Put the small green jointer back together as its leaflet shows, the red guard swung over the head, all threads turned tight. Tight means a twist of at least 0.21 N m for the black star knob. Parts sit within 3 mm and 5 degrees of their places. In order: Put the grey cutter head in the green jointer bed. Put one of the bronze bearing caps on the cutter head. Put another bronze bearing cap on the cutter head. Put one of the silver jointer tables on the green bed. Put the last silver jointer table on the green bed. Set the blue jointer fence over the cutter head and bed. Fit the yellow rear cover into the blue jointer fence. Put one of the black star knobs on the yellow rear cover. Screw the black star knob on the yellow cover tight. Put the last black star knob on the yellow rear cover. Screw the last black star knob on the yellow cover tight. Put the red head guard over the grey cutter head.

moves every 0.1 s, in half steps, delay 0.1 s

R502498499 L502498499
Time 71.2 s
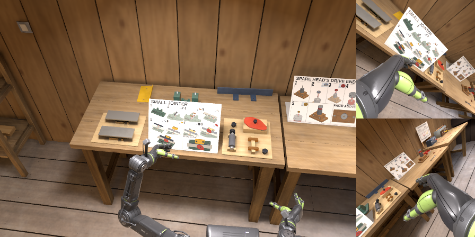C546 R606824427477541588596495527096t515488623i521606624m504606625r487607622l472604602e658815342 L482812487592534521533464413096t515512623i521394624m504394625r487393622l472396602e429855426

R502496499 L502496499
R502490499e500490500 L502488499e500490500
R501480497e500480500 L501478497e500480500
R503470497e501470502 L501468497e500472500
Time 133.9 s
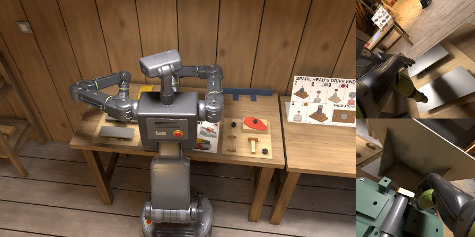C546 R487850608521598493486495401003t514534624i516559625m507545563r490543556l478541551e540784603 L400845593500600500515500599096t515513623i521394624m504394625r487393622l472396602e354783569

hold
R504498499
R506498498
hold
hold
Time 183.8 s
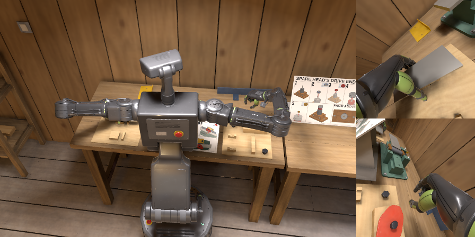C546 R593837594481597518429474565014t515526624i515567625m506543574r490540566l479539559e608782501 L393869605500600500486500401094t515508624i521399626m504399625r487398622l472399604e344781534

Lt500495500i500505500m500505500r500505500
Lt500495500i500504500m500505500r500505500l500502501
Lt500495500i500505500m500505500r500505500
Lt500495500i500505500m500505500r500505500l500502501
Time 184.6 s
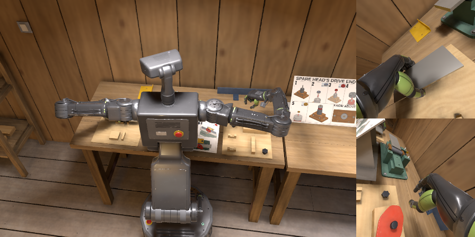C546 R593837594481597518429474565014t515526624i515567625m506543574r490540566l479539559e608782501 L393869606500600500486500401071t515496624i521410625m504411625r487409622l473406607e344781534

Lm500501500l500509502
Lt500486500i500508500m500503500r500502500l500506501
Lt501470497i500516500m500507499r500504500l500502501
Lt503458493i500522499m500511499r500505500l500503501
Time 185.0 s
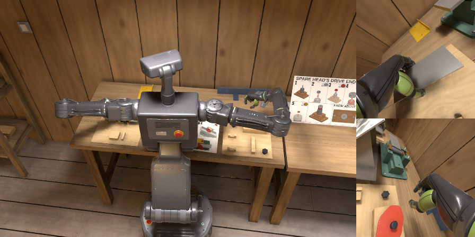C546 R593837594481597518429474565014t515526624i515567625m506543574r490540566l479539559e608782501 L393869606500600499486500401068t515495624i521411625m504412625r487409622l472411609e344781534

L499498498r500505500l500504501
Lt503459491i499523498m500512498r500506500
hold
Ll500506501
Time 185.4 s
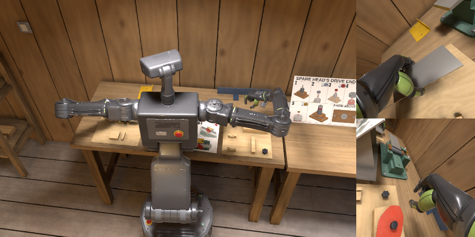C546 R593837594481597518429474565014t515526624i515567625m506543574r490540566l479539559e609782501 L393869605500600499485499401065t516493624i521412625m504414625r487410621l472410608e344781534

L500496500502498499500
hold
hold
L500480500
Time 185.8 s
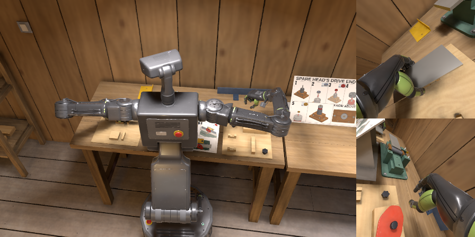C546 R593837594481597518429474565014t515526624i515567625m506543574r490540566l479539559e609782501 L393869606500600500486500401064t516493624i521412625m504415625r487411622l472411608e344781534

L503460501t501460492r501506500l501506501
L512432509
L524412515t501459491l500505501
R503500497 L545400524
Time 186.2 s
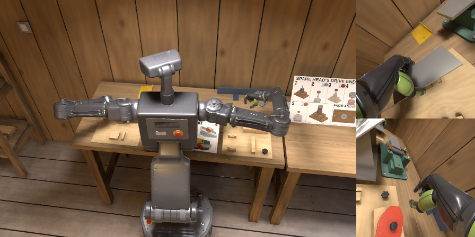C546 R593837595481597518429474565014t515526624i515567625m506543574r490540566l479539559e609782501 L394861607500600500486500401065t518494624i520412625m504415625r487412622l473412608e344780531

L561406533
L574420539
L578432540e512504591
L582440538e523494604
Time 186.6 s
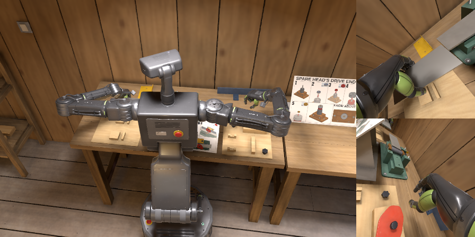C546 R593837594481597518429474565014t515526624i515567625m506543574r490540566l479539559e608782501 L407845614500600500486500401065t519494624i520412625m503415625r487413622l472413609e344781540

L586446537e531486608
L589452534t499459491r500505500l501504501e542488610
L592454530e551488605
L595460527e561488603
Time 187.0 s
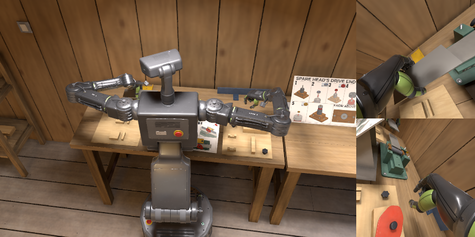C546 R593837595481597517429474565014t515526624i515567625m506543574r490540566l479539559e608782501 L426836623500600500486500401065t519494624i520412625m503415625r487413622l472413609e351779563

Re503494501 L596462525e570486598
L599466519e578484591
Re500508500 L597470516e583486582
L598472511e586488573
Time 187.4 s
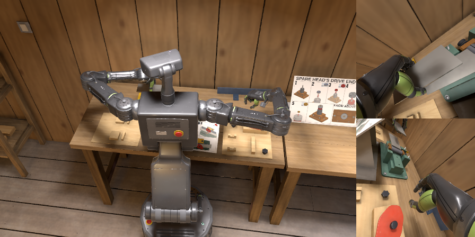C546 R593837595481597518429474565014t515526624i515567625m506543574r490540566l479539559e609781501 L448831628500600500486500401065t519494624i520412625m503416625r487413622l472413609e366777585

L598478507e594488566
L601478503e593488558
L600482500e594494549
L598486494499500498500e597494539
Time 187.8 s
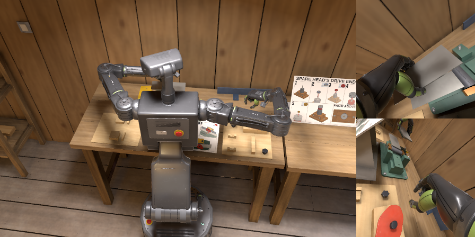C546 R594838595481597517429474565014t515526624i515567625m506543574r490540566l479539559e608782501 L474829630500600500486500401065t519494624i520412625m503416625r487413622l473413609e393775602

L598490488e599498532
L596496482e603500524
L597498480e604502517
L593506475e602508510
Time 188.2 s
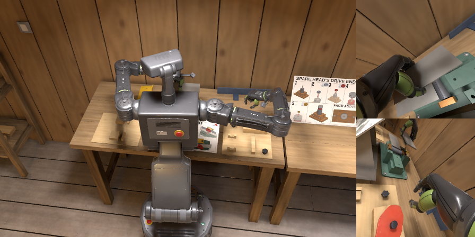C546 R594838594481597518429474565014t515526624i515567625m506543574r490540566l479539559e608782501 L493830628500600499486499401065t519494624i520412625m503416625r487413622l473413609e409776607

L591514469e597512503
L585524465
L578530463e588554489
L562544465e569584484
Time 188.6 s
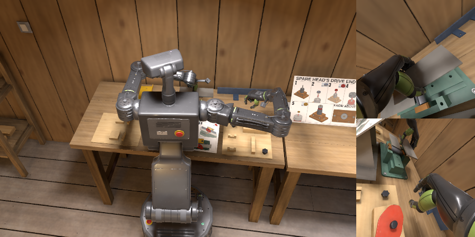C546 R594838594481597518429474565014t515526624i515567625m506543574r490540566l479539559e608782501 L514836621500600499486499401065t519494624i520412625m503416625r487413622l473413609e431779608

L547552470e552584479
L529542479e537564480
L516522486
L505506492
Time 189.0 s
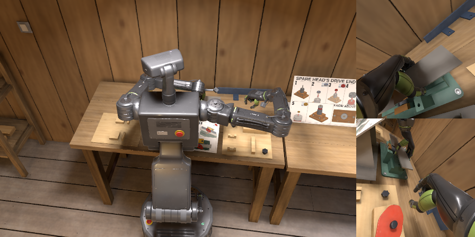C546 R594838595481597518429474565014t515526624i515567625m506543574r490540566l479539559e608782501 L524848616500600499487499401065t519494624i520412625m503416625r487413622l473413609e443797604

hold
hold
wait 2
L497486497
L496484495
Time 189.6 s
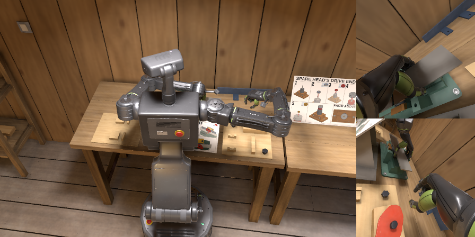C546 R594838594481597518429474565014t515526624i515567625m506543574r490540566l479539559e608782501 L524850615500600499486500401065t519494624i520412625m503416625r487413622l473413609e444798603

L495484493
hold
hold
hold
L497490499499504496500
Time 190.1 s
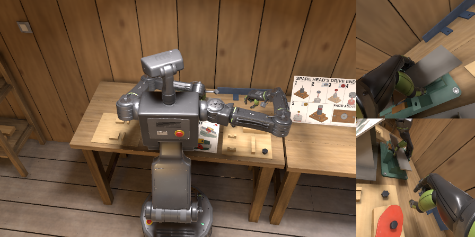C546 R594838594481597518429474565014t515526624i515567625m506543574r490540566l479539559e608782501 L524849615500600500486500401065t519494624i520412625m503416625r487413622l473413609e443798604

L496494501496508495500
L494496502496510495500
L494496500498508494500
L496500499
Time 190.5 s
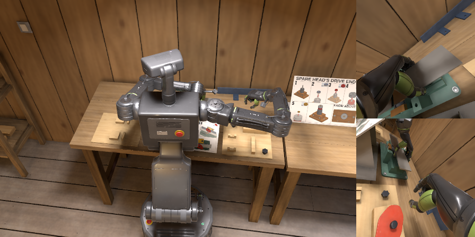C546 R594838594481597518429474565014t515526624i515567625m506543574r490540566l479539559e608782501 L524851615502600497481498402065t519494624i520412625m503416625r487413622l473413609e440799604

L497504499e502520493
L499508496e503528490
L499508496e504522492
L497504497e502514495
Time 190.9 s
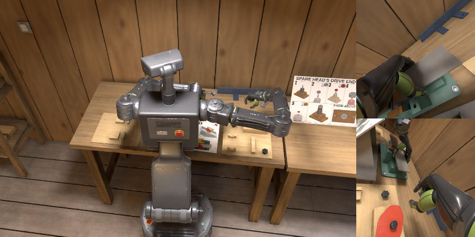C546 R594838594481597518429474565014t515526624i515567625m506543574r490540566l479539559e608782501 L524854616504600497480498402065t519494624i520412625m503416625r487413622l472413609e439804603

Le501508497
hold
hold
L497502499492502495500
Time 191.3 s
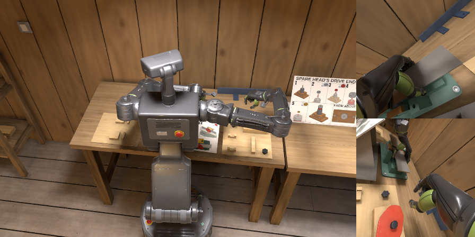C546 R593838594481597518429474565014t515526624i515567625m506543574r490540566l479539559e608782501 L524854615503600499480500402065t519494624i520412625m503416625r487413622l473412609e440805602

L496502499489502493500
L496502499489500493500
hold
hold
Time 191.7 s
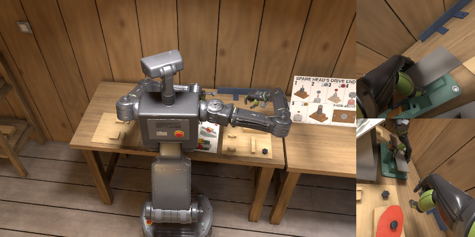C546 R593837594481597518429474565014t515526624i515567625m506543574r490540566l479539559e608782501 L523854615504600498480499402065t519494624i520412625m503416625r487413622l473412609e439805602

L497506499
L497508499
hold
hold
hold
